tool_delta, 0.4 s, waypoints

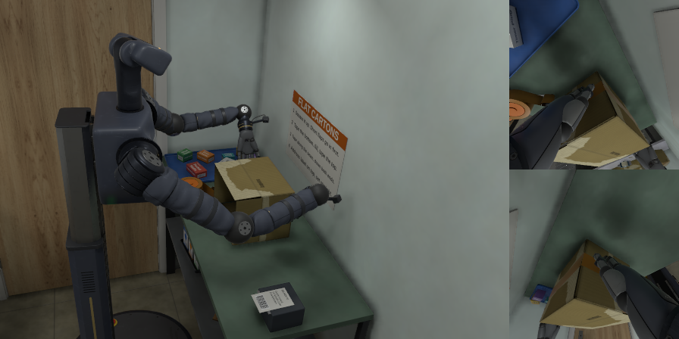R 196 955 1471, -36 10 93, -20 96 -18, 29, tips 56 104 74, 27 143 97, 4 152 103, -18 145 98, -40 125 83. L 83 947 1740, 33 10 -94, 10 -99 -7, 29, tips 56 -104 74, 27 -144 97, 5 -152 104, -18 -142 102, -39 -121 88. Base. Camera 1153, 4 50 87, 100 -8 0

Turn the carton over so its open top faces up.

R492512491504501480501t501500500i500500500m500501499r500501499l500500500 L488490492501502520501t500500501i500500501m500499498r500499498l500498498 B500500500
